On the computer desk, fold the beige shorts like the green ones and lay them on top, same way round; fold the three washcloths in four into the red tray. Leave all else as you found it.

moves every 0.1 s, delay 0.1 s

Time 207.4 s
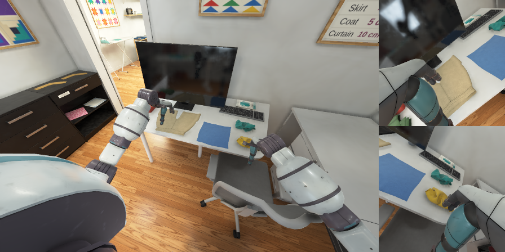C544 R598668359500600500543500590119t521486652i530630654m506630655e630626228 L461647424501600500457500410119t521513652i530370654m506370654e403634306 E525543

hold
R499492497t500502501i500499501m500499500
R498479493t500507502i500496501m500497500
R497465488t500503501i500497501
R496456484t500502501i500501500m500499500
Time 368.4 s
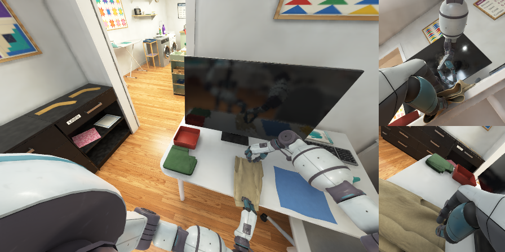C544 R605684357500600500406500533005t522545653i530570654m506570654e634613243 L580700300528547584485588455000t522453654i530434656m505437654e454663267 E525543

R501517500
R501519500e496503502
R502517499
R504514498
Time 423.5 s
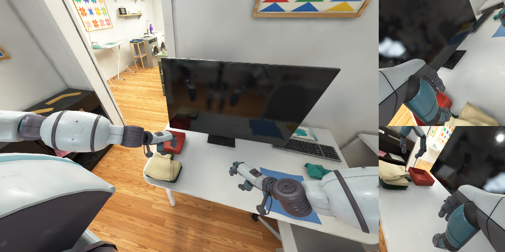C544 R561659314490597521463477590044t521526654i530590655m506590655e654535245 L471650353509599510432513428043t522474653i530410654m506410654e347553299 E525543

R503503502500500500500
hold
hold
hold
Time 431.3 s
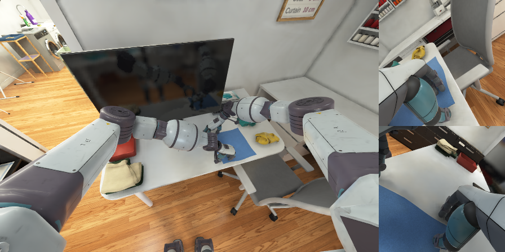C549 R546697396500600500403500474044t521525654i530590655m506590655e607579324 L561696344504600502404505474044t521474653i530410654m506410654e433589323 E495548

Rt501514498i500491499m500496499 L499503500500500499500t501486498i500508499m500504499
Rt501503500i500499500m500498500 Lt502474494i499516497m500508498
Rt501508499i500495499m500497499 Lt503466490i499521494m500511496
Rt500496501i500503501m500500501 L500501501t499508502i500495501m500499501
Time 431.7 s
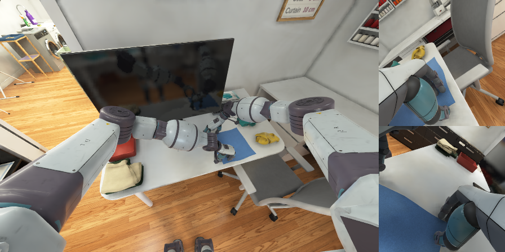C549 R546697396500600500403500474032t521533653i530584654m506587654e607579324 L561696344505600502404505474018t522457650i530422653m506416653e433590323 E495548

Rt500495501i500502500
Rm500501500 Lt498523506
Rt500495501 Lt500513502
R501501501500500500500t500496500 Lt500508501
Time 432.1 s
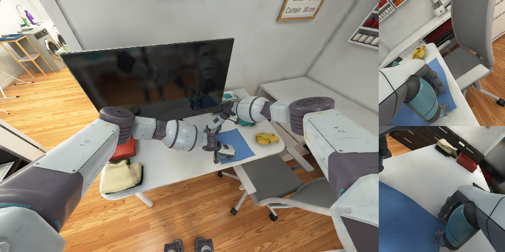C549 R546697396500600500403500474036t521530653i530586654m506587655e607579324 L561696344505600502404506474033t521467653i530414654m506413654e433589323 E495548

Rt500501500i500499500m500498500 Lt500502501i500501500m500502500
Rt500501500i500501500m500501500 Lt501499500i500500501m499500500
Rt501510498i500496499m500498499 Lt501491499i500505499m500502499
Rt502521495i499488497m500495498 Lt502480495i500511497m500505498
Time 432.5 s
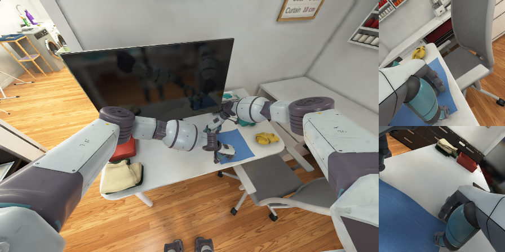C549 R546697396500600500403500474036t521530653i530586654m506587654e607579324 L561696344505600502404505474034t521468653i530414655m506414654e433589323 E495548

R500501500t503532490i499481495m500490497 Lt503473492i500517495m501509497
Rt499495501i500502501m500500501 Lt502481494i500512497m500507498
Rt499491503i500505502m500502501 Lt499516504i500493503m500498502
Rt499496502i500501501m500499501
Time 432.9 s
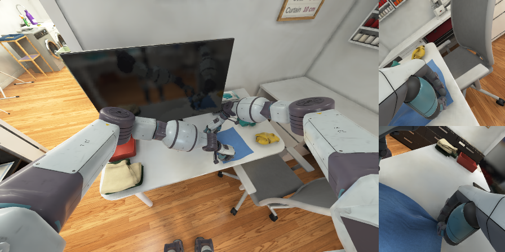C549 R546697396500600500403500474011t523547649i529576652m506581653e607579324 L561696344505600502404505474000t523445647i530428651m506422652e432590322 E495548

Rt501509498i500493498
Rt499495502i500503501m500501501 L500501500t499505502i500500501m500501501
Ri500504502m500500501 Lt500498500i500503499m500501499
Rt500500501i500501501m500499500 Lt501491499i500507498m500503499
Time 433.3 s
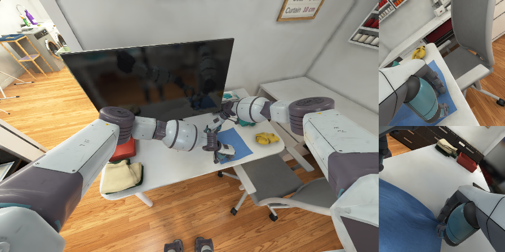C549 R546697396500600500403500474015t522544651i529578653m506581654e607579324 L561696344505600502404506474026t521464653i530419655m506418655e433589323 E495548

Rt502515495i500491497m500494498 Lt500500501i500501500m500502500
Rt502516495i500490497 Lt500502501
Rt502519493i500488496m500493498 Lt500502501i500500501m500501501
Rt502517493i500488496m501493498 Lt500502500i500501500
